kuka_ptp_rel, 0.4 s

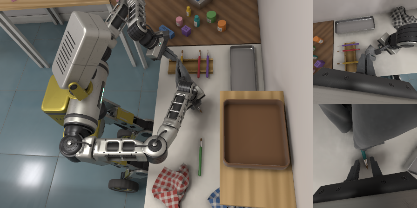R joints 84 1 -94 75 80 -75 -52, 467 95 30, 14 14 -98, 77 61 19, 30. L joints 111 64 -79 138 85 -93 54, 379 209 255, 57 -1 -82, -28 -94 -19, 2. Torso joints 325. Base. Camera 549 -502 1222, -20 44 -88, 98 10 -17

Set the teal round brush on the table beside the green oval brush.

R: PTP_REL {A1 -1.47, A2 -0.92, A3 -0.77, A4 -1.46, A5 -1.06, A6 1.16, A7 -0.20}
L: PTP_REL {A1 -0.04, A2 0.04, A3 -0.02, A4 -0.03, A5 -0.03, A6 0.04, A7 -0.06}
L: GRIP(4.5)
